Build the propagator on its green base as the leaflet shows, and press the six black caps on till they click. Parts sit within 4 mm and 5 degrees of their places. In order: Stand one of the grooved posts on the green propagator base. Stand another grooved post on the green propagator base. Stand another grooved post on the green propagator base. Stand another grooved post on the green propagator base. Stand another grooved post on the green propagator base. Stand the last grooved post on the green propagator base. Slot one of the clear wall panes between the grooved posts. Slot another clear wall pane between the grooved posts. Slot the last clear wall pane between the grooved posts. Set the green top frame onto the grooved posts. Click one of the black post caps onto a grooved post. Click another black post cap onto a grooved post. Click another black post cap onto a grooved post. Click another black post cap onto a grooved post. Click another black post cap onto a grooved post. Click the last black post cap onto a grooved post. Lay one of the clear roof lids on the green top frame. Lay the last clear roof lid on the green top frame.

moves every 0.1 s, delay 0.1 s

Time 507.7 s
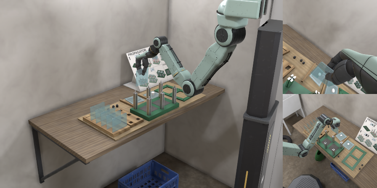C525 R507703776497600503429495570000t519547649i531564650m508564650r487551568e575699702

R539492512
R533497509
R523505506
R514512504
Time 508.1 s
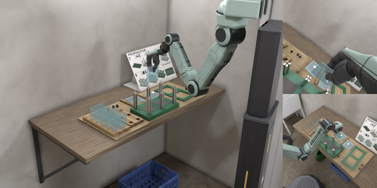C525 R521701780496600503429495570000t519547649i531564650m508564650r487551568e581700703

R506512502
R502507501
R500503500
R500502500
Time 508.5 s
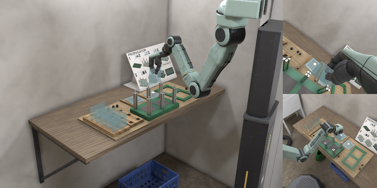C525 R523706781497600503429496570000t519547649i531564650m508564650r487551568e584701702

hold
hold
R499501499501500498500
R498502499501499497500
